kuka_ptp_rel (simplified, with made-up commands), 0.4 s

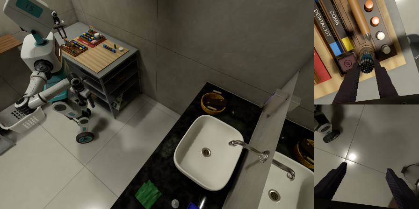R joints 75 105 -61 121 -79 100 -29, 278 -470 1034, 0 0 -100, 74 -67 0, 87. L joints 87 132 -89 97 -88 89 -106, 89 674 955, 0 0 -100, -94 -34 0, 31. Torso joints 386. Base. Camera 516 -1318 2007, 20 56 -80, 94 -33 1

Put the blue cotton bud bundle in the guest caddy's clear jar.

R: PTP_REL {A1 0.02, A2 0.00, A3 0.06, A4 -0.03, A5 0.04, A6 0.07, A7 -0.02}
L: PTP_REL {A1 0.67, A2 -0.29, A3 -5.39, A4 -0.17, A5 -1.06, A6 -4.81, A7 0.06}
L: GRIP(28.8)
